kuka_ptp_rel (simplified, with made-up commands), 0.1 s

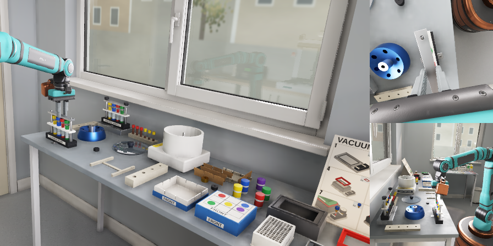R joints -15 2 102 0 76 -63, 650 160 141, 0 0 -100, -98 20 0, 21. Camera -383 -913 533, 89 38 -26, 41 -90 10

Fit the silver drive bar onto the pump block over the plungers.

PTP_REL {A1 -0.04, A2 0.03, A3 0.06, A4 0.00, A5 -0.09, A6 0.04}
GRIP(0.4)
